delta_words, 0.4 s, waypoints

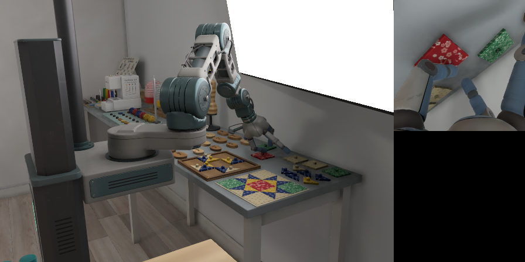R 276 423 1393, 49 82 31, 69 -58 43, 16, tips 0 -17 157, 124 0 138, 0 18 157, -123 0 139. Base. Camera 465, -1 24 97, 100 3 0

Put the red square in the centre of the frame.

R left 22 up 7 near 9 tipnear 1 tipleft 1 open 2t500498501i499500501m500500500r500500500 B500500500
